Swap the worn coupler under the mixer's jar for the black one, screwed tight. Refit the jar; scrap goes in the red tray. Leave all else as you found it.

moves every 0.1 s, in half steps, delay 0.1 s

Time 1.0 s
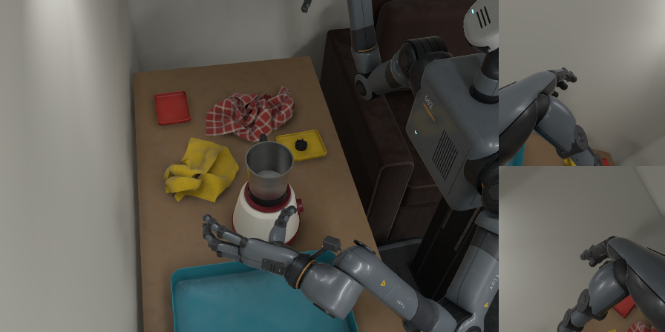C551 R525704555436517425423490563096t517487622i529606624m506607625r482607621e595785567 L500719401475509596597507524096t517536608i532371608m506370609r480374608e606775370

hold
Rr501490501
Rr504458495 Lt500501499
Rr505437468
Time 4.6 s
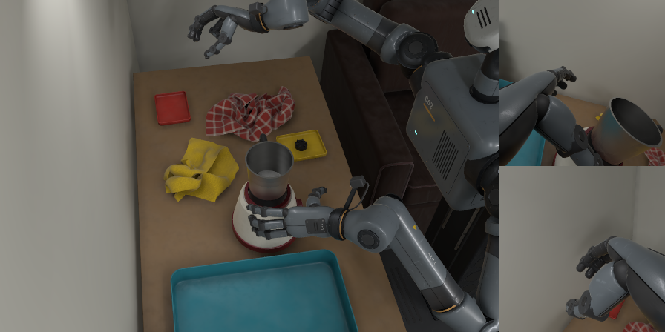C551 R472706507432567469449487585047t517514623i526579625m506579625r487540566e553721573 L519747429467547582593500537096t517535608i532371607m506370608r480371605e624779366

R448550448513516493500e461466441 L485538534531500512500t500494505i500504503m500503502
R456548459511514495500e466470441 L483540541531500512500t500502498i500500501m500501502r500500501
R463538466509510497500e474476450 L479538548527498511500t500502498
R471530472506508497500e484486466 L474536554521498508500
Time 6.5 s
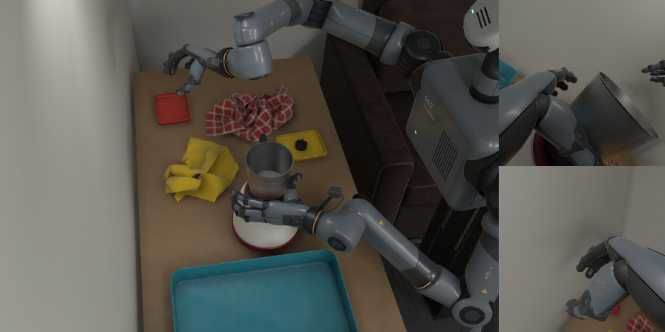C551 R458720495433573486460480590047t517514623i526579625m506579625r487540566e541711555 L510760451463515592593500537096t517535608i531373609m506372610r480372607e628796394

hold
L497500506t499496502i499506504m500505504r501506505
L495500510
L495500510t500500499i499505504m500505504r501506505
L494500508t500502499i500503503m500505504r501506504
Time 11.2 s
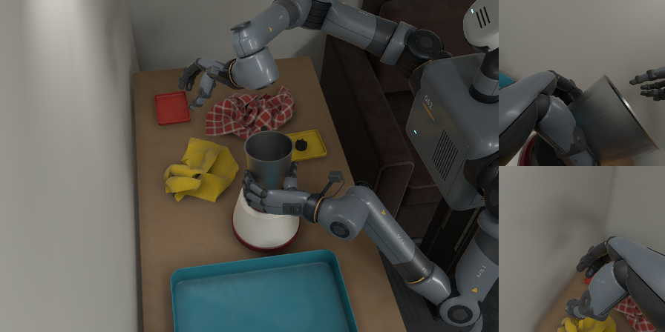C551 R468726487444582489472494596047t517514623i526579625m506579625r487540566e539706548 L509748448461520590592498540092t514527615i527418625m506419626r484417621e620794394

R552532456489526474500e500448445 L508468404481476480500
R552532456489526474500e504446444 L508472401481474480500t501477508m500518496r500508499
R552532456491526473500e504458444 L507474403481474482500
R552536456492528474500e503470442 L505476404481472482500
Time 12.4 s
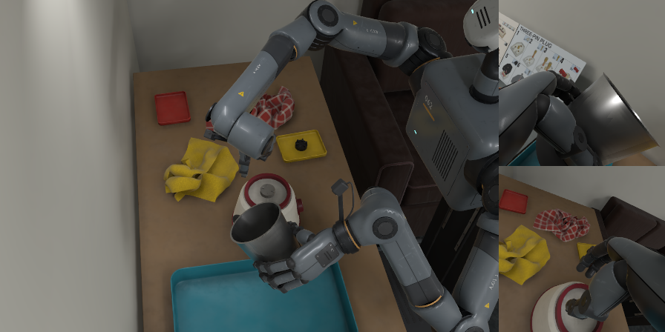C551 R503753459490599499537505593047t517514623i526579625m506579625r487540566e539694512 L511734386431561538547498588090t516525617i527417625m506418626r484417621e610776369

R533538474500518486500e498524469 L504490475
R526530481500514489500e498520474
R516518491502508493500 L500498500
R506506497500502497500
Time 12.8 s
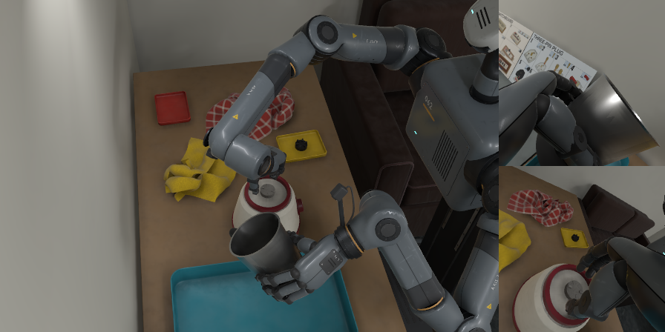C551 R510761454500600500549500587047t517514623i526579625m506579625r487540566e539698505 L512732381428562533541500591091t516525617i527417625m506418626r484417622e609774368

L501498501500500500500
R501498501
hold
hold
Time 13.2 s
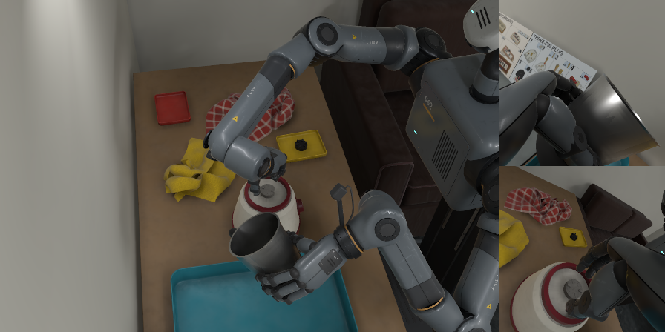C551 R510761454500600500549500587047t517514623i526579625m506579625r487540566e539699505 L512733381429562532541500591091t516525617i527417625m506418626r484417622e609774368

hold
R503498500
hold
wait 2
R501502501500542500500e498506504
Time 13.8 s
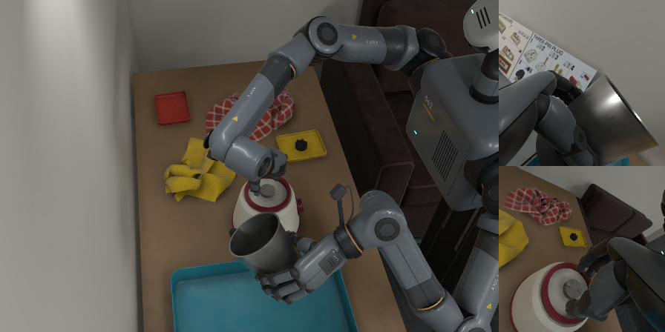C551 R510761454500600500549500587047t517514623i526579625m506579625r487540566e539699505 L512733381429562532541500591091t516525617i527417625m506418626r484417622e609774368

R501504501499584501500 Lt500476508i498526495r499507499
R500504503499600501500
R498504504499600499500 Li498526495r499507499
R498504504499600499500 Li498526495r499507500
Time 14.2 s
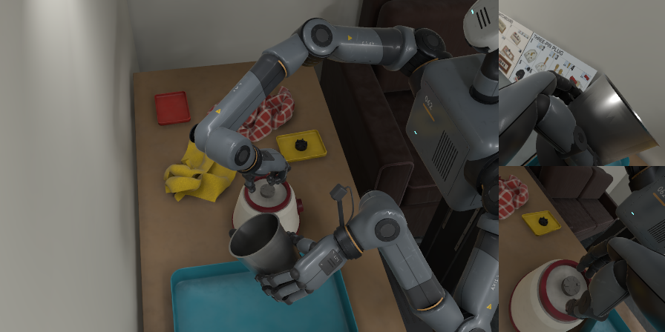C551 R510762454499600500589500546047t517514623i526579625m506579625r487540566e537702508 L512733381429562532541500591090t516524617i527417625m506418626r484417622e610774368

R500504503497600500500e491502575 Li498526495r499506500
R501504501497602500500 Li498526495r499507500
R501504501497602500500 Li498526495r499506499
R500502503497600500500
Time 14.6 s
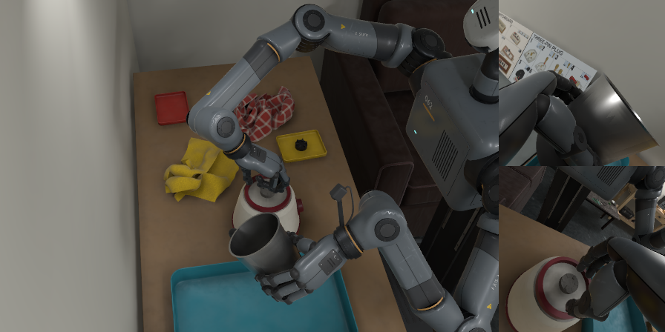C551 R510763454499600501596501473047t517514623i526579625m506579625r487540566e535703523 L512733381429562533541500591090t516524617i527417625m506418626r484417622e610774368

R500502503496600498500e520480594
R501502501496602498500
R501502501497602500500
R501502501497600500500
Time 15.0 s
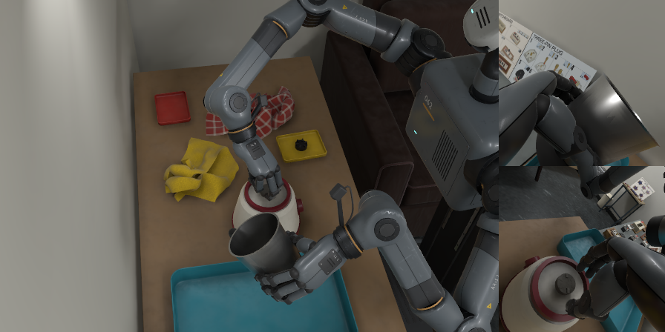C551 R510764454500600501553501415047t517514623i526579625m506579625r487540566e539699542 L511733381429562533541500591090t516524617i527417625m506418626r484417622e610774368

R501500501496592501500
R501498501496558501500
R503498500499522501500
hold
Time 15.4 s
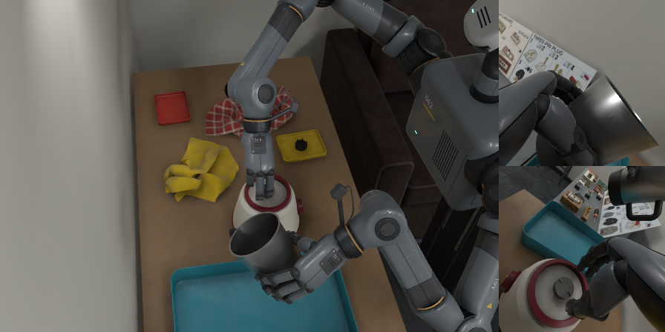C551 R510764454500600500502500400047t517514623i526579625m506579625r487540566e546692552 L512732381429562532541500591090t516524617i527417625m506418626r484417622e610774368

R500500500
hold
hold
R503500500 L503496500
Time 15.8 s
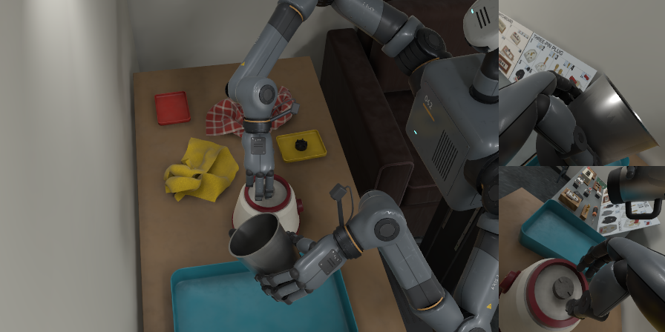C551 R510764454500600500501500400047t517514623i526579625m506579625r487540566e546692552 L512733381429562532541500591090t516524617i527417625m506418626r484417622e610774368

R504504502
R508508503
R508508503
R508508503
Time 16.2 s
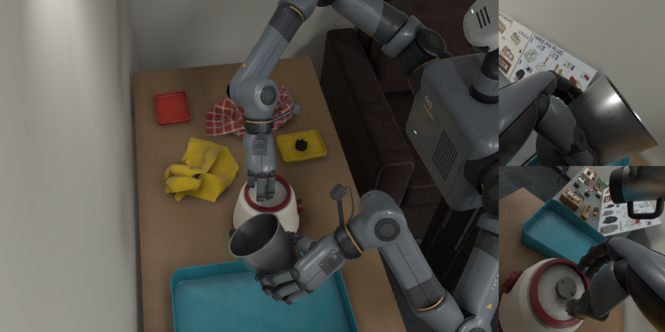C551 R511765454500600500501500400047t517514623i526579625m506579625r487540566e546692553 L512733381429562532541500591090t516524617i527417625m506418626r484417622e610774368

R508508503
R508508503
R507510502
R504510502
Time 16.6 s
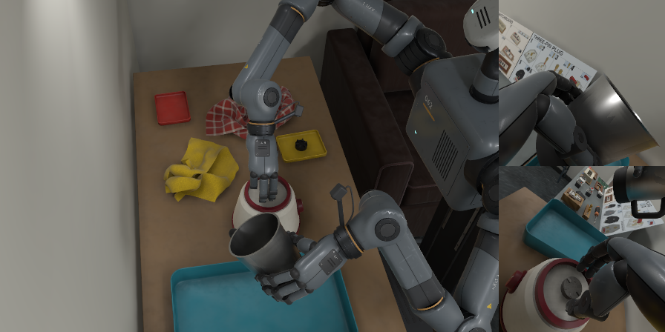C551 R513767455500600500501500400047t517514623i526579625m506579625r487540566e546692553 L512732381429562532541500591090t516524617i527417625m506418626r484417622e610774368

R503510500
R501510501
R501510501
R501510501
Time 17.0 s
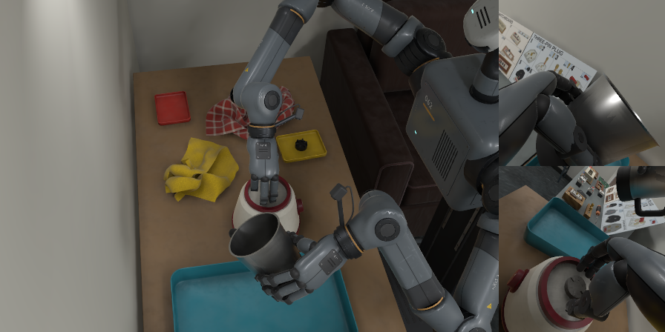C551 R513770455500600500501500400047t517514623i526579625m506579625r487540566e546693553 L512732381429562532541500591090t516524617i527417625m506418626r484417622e610774368

R501512501
R501512501
R500510500
R501500501i500501500
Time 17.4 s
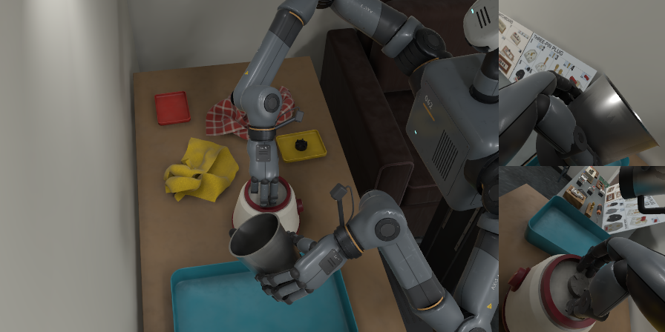C551 R513772455500600500501500400047t517514623i526578625m506579625r487540566e545694553 L512732381429562532541500591090t516524617i527417625m506418626r484417622e610774368

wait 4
Ri500501500
R500498500
R500496500
R500494500
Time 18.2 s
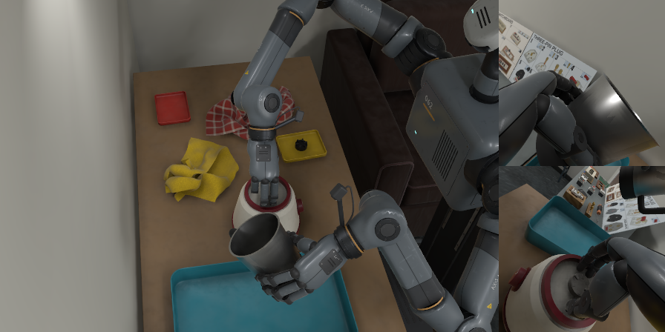C551 R513772455500600500501500400048t517514623i526579625m506579625r487540566e546694553 L512732381429562532541500591090t516524617i527417625m506418626r484417622e610774368

hold
hold
hold
Rt500503500i500497500m500497500
Rt500509500i499491500m500491500
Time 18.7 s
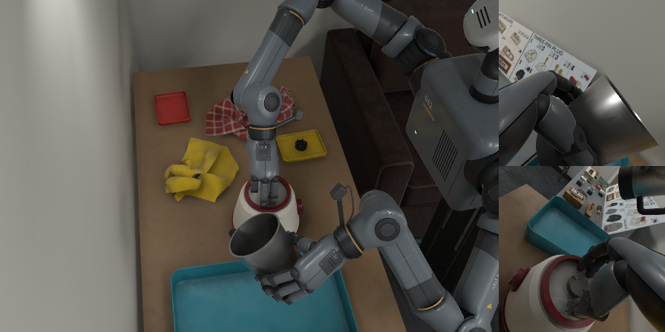C551 R513771455500600500501500400048t517514623i527579625m506579625r487540566e546694553 L512732381429562532541500591090t516524617i527417625m506418626r484417622e610774368

R501502499t500512500i499488500m500488500
Rt500511500i499489500m500490500
R501500501t500507499i500497499m500497499
R501498501500492500500t502521494i499492497m500493496r500500497
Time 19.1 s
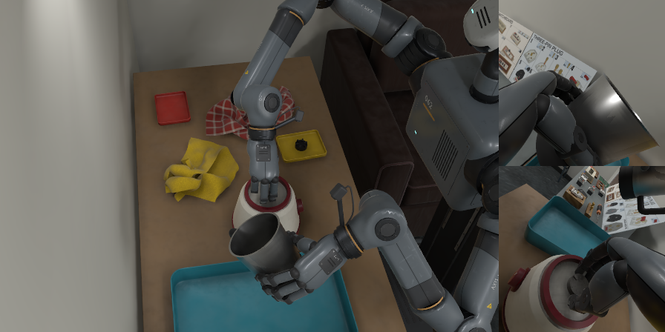C551 R513771455500600500501500400029t517522624i526569625m506568625r487540566e546694553 L512732381429562532541500591090t516524617i527417625m506418626r484417622e610774368

R500500500500456500500t504535487i499485495m500486493
R501500499501416499500t504536485i499482494m500484492r500500497
R503498497501396499500t503537484i498478493m500482492r500500497
R506498497501392499500t501535485i498476493m500483493r500500497
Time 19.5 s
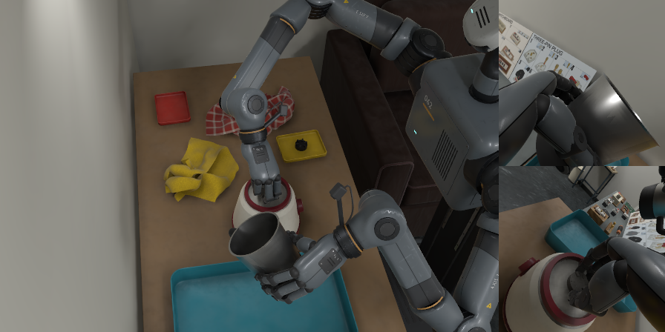C551 R512771455500600500541500409024t520527623i526570624m506566623r487540563e542700550 L511733381429562532541500591090t516524617i527417625m506418626r484417622e610774368

R510498499500390500500m500484494r500500497
R508498500501390501500t500534486i498477493m500485494r500500497
R506498500503390500500t503532487i498481494m500486494e486510398
R504498502503390500500t504528491i499485496m500488496r500501498
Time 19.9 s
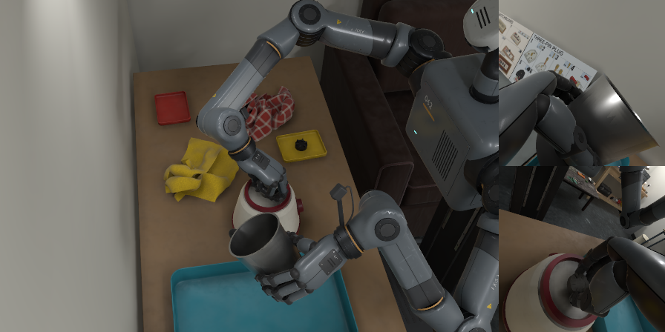C551 R513771455500600499594500466024t515526623i525568624m506566624r487540559e535707533 L512732381429562532541500591090t516524617i527417625m506418626r484417622e610774368

R504498502503392500500t504524492i499487496m500490496r500501498
R504498502503392503500t503521494i499488497m500491497
R503498503503392503500t503519494i499489497m500492497r500501499
R501498501503392503500t502519495m500493498
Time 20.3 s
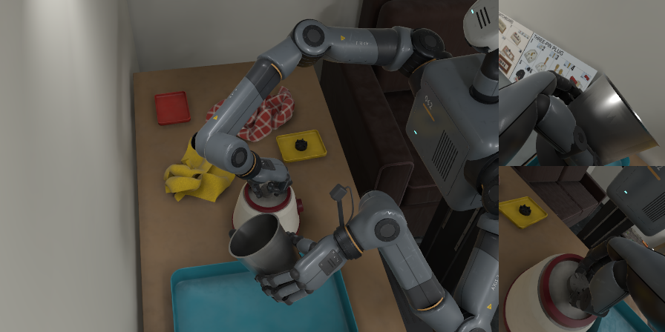C551 R513771455500600499590500545025t516525623i526569624m506566624r487541557e535707514 L512733381429562532541500591090t516524617i527417625m506418626r484417622e610774368

R501496501503392503500t503520494i499488497m500492497r500501499e522448457
R500496503501392501500t503523493i499486496m500491496
R499496501501392501500t503524492m500490496e521444491
R497496500501394501500t503525492i499485496
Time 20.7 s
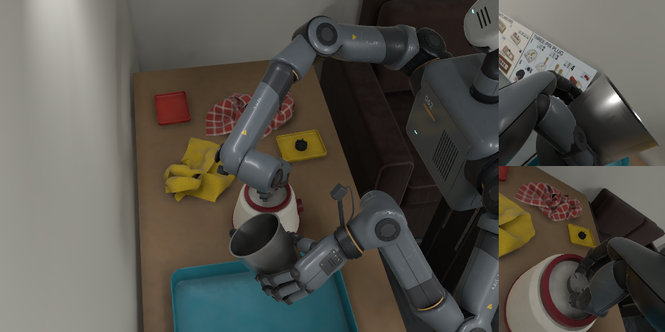C551 R514771455501600500530500595025t517526623i526569624m506566624r486543556e539699506 L512732381429562532541500591090t516524617i527417625m506418626r484417622e610774368

R497496500501394501500t503526492i499484496m500489496
R497496500501392501500t503526491
R496494498499392501500
R497496497499394501500t504525492
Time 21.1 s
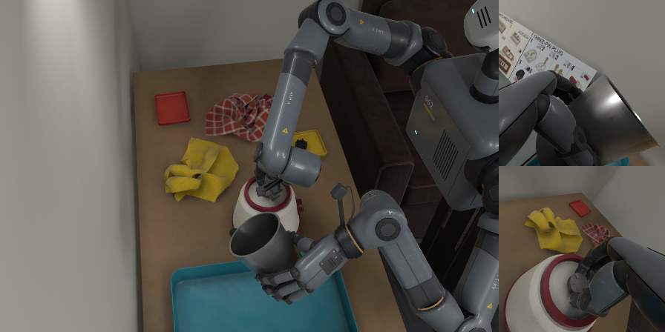C551 R514771455501600501452500588025t516526623i526569625m506566624r486543556e542689510 L512732381429562533541500591090t516524617i527417625m506418626r484417622e610774368

R497494497499394501500t505524492i499486496m500489496
R497494497500392500500t505524493m500490496
R497494494500392500500t505523493
R497494494499394501500i499487496
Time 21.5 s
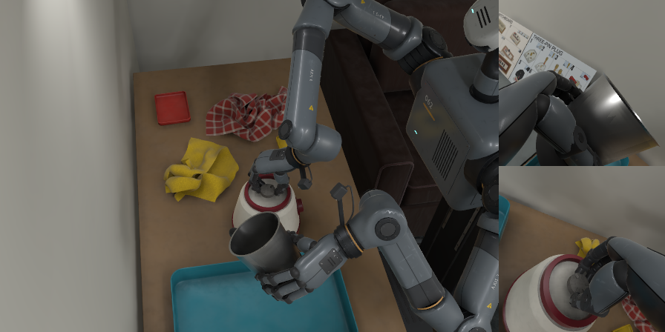C551 R514771456501600501404500527025t516525623i525569625m506566624r486543556e544683525 L512732381429562533541500591090t516524617i527417625m506418626r484417622e610774368

R499494496497394500500t504523493m500491497
R500494494497400500500
R500494494499436501500
hold
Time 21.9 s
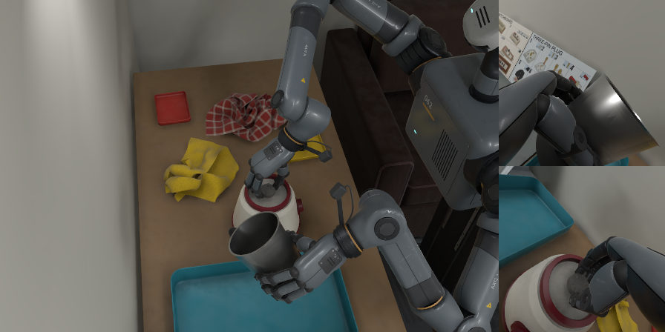C551 R513771456500600501411500455025t516525623i525568624m506565624r486543556e546686546 L511732381429562533541500591090t516524617i527417625m506418626r484417622e610774368

hold
Rt503522494i499488497m500493497
R501500499500500500500
hold
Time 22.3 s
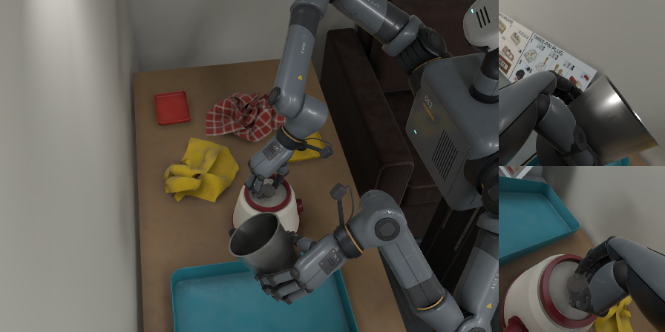C551 R513771456499600501413500451025t516525623i525568624m506565624r486543556e547687548 L512732381429562532541500591090t516524617i527417625m506418626r484417622e610774368

hold
hold
R500500500500500500500
hold
hold
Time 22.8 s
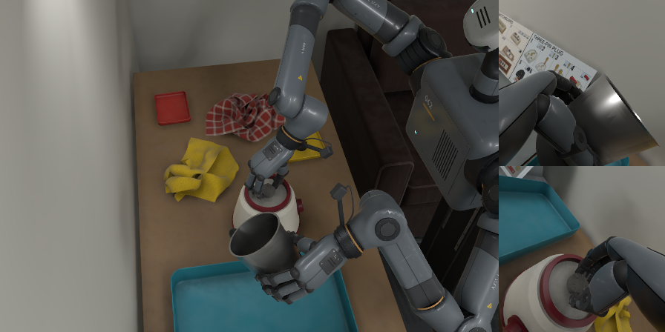C551 R513771456499600502413500450025t517525623i525568625m506565624r486543556e547687548 L512732381429562532541500591090t516524617i527417625m506418626r484417622e610774368

hold
R500500500500500500500
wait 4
R500496497497502500500t502512497i499493498m500496498
R502494496496502498500t500501500i500499500m500499500
Rt500499500i500501500m500501500
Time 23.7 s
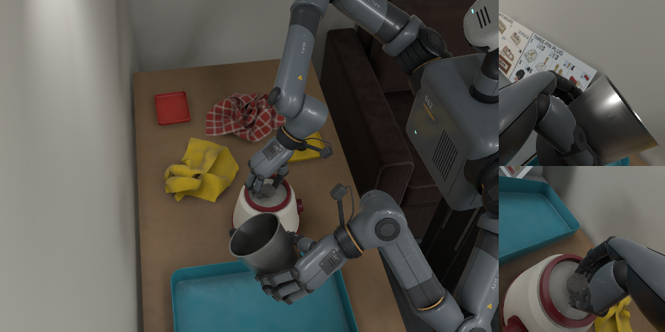C551 R513771456499600501413500451026t517524623i525569625m506566624r486543556e547687548 L512732381429562532541500591090t516524617i527417625m506418626r484417622e610774368

R502496496497508500500t500499500i500502500m500502500
R503496494499544499500t500499500i500502500m500502500
R504498496499584499500t501499500i500503500m500503500
R503498494500604500500t501494500i501508500m500509500r500499503e486480401 L503498497
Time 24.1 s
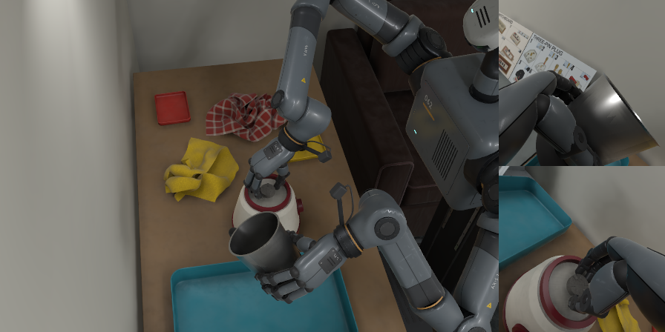C551 R513771455501600500404501471032t516521624i526571625m506568625r486543556e546686546 L512732381429562532541500591090t516524617i527417625m506418626r484417622e609774368

R502500496501608501500t501492500i501508500m500512500r500498506
R501500501501608501500t500494500r500497507
R503500503500608500500m500504500r500499506
R503500503500608500500r500500505
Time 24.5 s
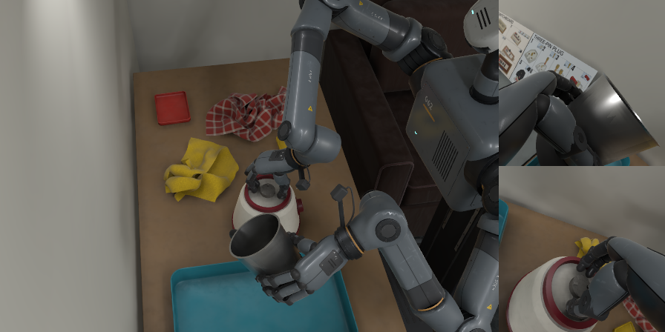C551 R513771455500600500412500548048t517515624i526579625m506580625r487540562e543685525 L512732381429562532541500591090t516524617i527417625m506418626r484417622e610774368

R501500501500608500500m500499500e491530426
R501502501500608500500m500499500 L500498500
R501502501501608499500e491538450
R501502501501606499500e497530459
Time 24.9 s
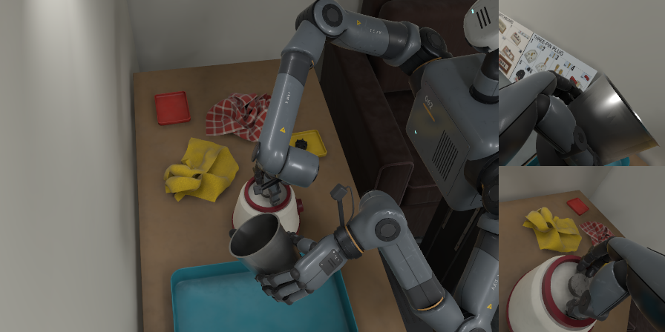C551 R513771455500600500475500597049t517514624i526579625m506580625r487540566e541691511 L512733381429562532541500591090t516524617i527417625m506418626r484417622e610774368

R501500501500606500500
R501500501497606500500
R500500503497606500500e484538512
R498500504499606499500
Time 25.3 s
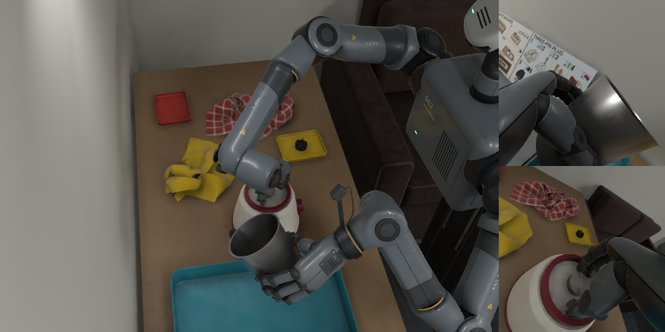C551 R513771455500600500552500586049t517514624i526579625m506579625r487540566e539699505 L512733381429562532541500591090t516524617i527417625m506418626r484417622e610774368

R500502503500606500500
R500502503499606501500
R500500503497606500500
R500498503497608500500
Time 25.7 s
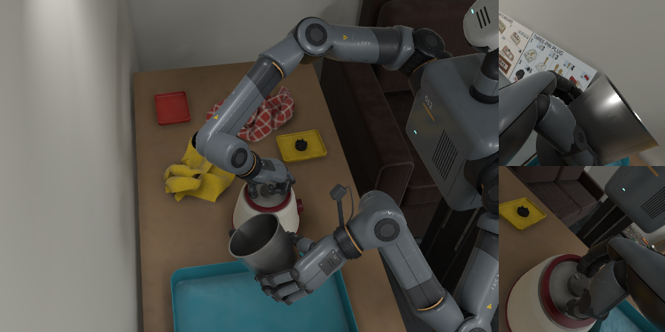C551 R513771455500600501597500523049t517514624i526579625m506579625r487540566e535705513 L511733381429562532541500591090t516524617i527417625m506418626r484417622e610774368

R500500503497608500500
R501500501496606501500
R501498501496606501500
R503498503496606501500e529470594
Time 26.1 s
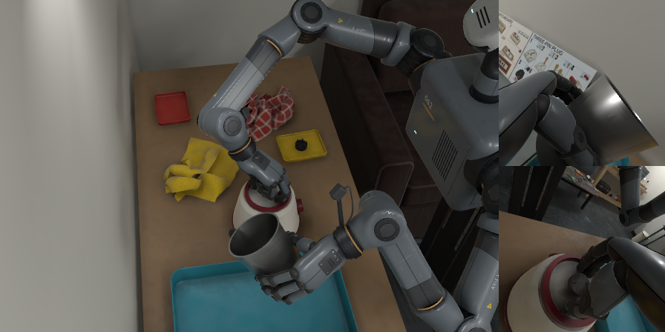C551 R513771455500600501584501446048t517514624i526579625m506579625r487540566e535704532 L511733381429562533541500591090t516524617i527417625m506418626r484417622e610774368

R503498503496606501500
R501498501497608503500
R501498501497600503500
R503496500496562501500
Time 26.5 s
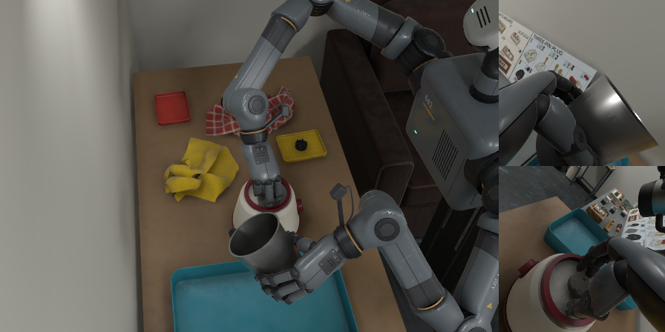C551 R513771455500600501520501402048t517514624i526579625m506579625r487540566e542697549 L512732381429562532541500591090t516524617i527417625m506418626r484417622e610774368

hold
hold
hold
Rt500503500i500497500m500497500
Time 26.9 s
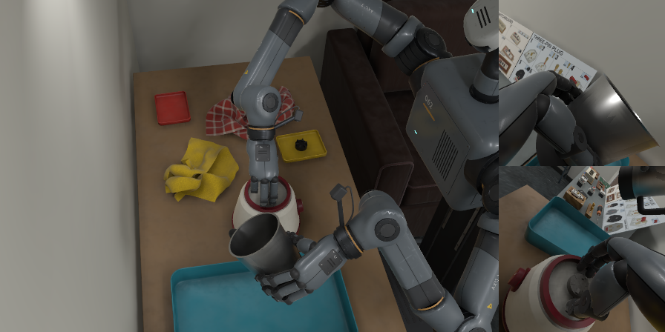C551 R513771455500600500502500400048t517514624i526579625m506579625r487540566e546693553 L511733381429562532541500591090t516524617i527417625m506418626r484417622e610774368

Rt500509500i499492500m500491500
Rt500512500i499488500m500488500
Rt500511500i499489500m500489500
Rt500504499i500497499m500498499
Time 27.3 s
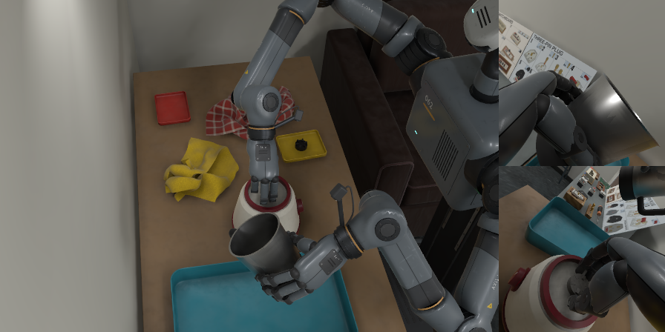C551 R513771455500600500502500400030t517523624i526570625m506569625r487540566e546693553 L512732381429562532541500591090t516524617i527417625m506418626r484417622e610774368

R501500501500494500500t502518495i499492498m500494497r500500498
R501500501501456501500t503532488i499485495m500488494r500500497
R503500500503416500500t504537485i498481494m500484493
R501498499501396499500t504534487i498479494m500484494r500500497
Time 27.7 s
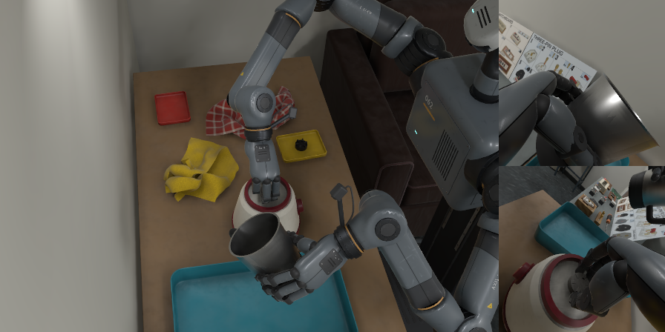C551 R513771455499600500524500403025t516527623i526570625m506567624r487540564e544695552 L512732381429562532541500591090t516524617i527417625m506418626r484417622e610774368

R503498497501394499500t506536485i498477493m500482493r500500497e464532421
R504498499501394501500t506535485i498478493m500483493
R503498500501392501500t506533487i498480494m500485494r500500497
R503498500503392500500t506530489i499483495m500488495
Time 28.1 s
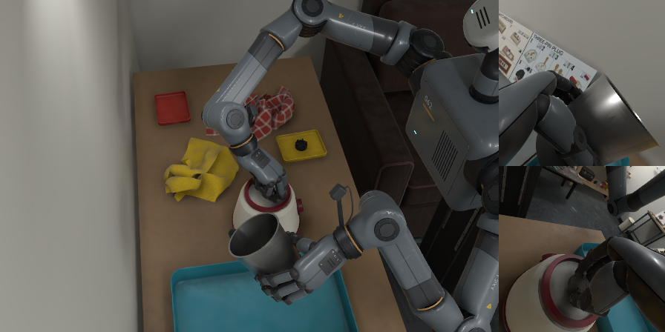C551 R513771455500600499586499449024t515526623i525569624m506566624r487540561e537704537 L511733381429562532541500591090t516524617i527417625m506418626r484417622e610774368

R503498500504394502500t505527491i499485496m500489496r500501497
R503498500503394503500t504524492i499486496m500490496
R504498502503392503500t504523493m500491497r500501498e509488420
R501498501503392503500t503521493i499487496m500492497r500501499
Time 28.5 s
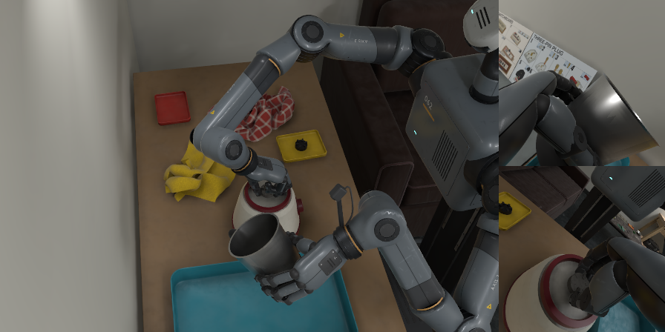C551 R513771455501600499596499526025t516526623i526569625m506566624r487541558e534707517 L511733381429562532541500591090t516524617i527417625m506418626r484417622e610774368

R501498501503392503500t503521494i499488497r500501499
R501498501501394504500i499487497r500501499e519458465
R500496500501392504500t503524492i499485496m500491496e525440474
R499496501501392501500t503525492
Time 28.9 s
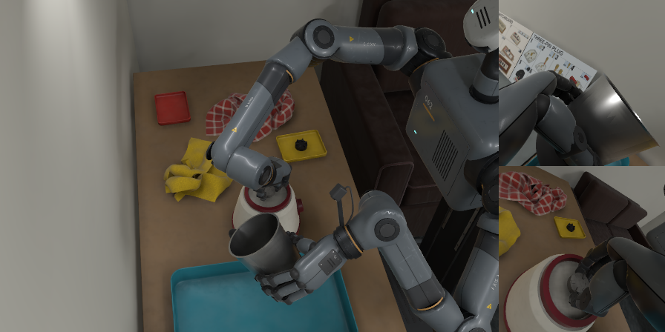C551 R514771455501600499548500587025t517526623i526570625m506566624r486543557e538701506 L511733381429562532541500591090t516524617i527417625m506418626r484417622e610774368

R499496501501392501500
R497496500500392503500t503525492i499484496m500490497e519446520
R497496500500392503500m500489496
R499494499500394503500
